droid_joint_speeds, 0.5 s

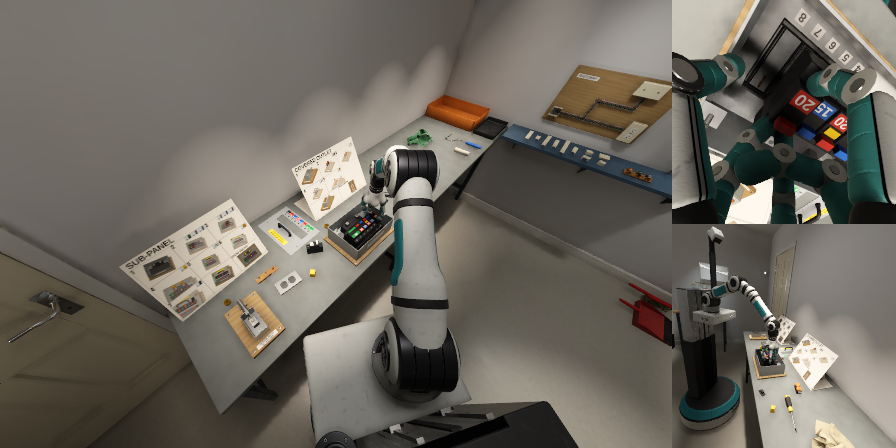R joints 15 56 75 1 49 -121, 685 -166 126, 0 2 -100, -26 97 2, 49, tips 0 -61 147, 41 -13 148, -12 -17 93, -9 12 150, -15 -5 149. Torso joints 830. Base. Camera 19 168 921, 62 -15 -77, -23 -97 0

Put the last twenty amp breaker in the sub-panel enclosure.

[0.00, 0.04, -0.02, 0.00, -0.03, 0.00, 0.79, 0.000, 0.000, 0.000, 0.000, 0.000, 0.000, 0.000, 0.000, 0.000, 0.000, 0.000, 0.000, 0.000, 0.000, 0.000, 0.000, 0.000, 0.000, 0.000]
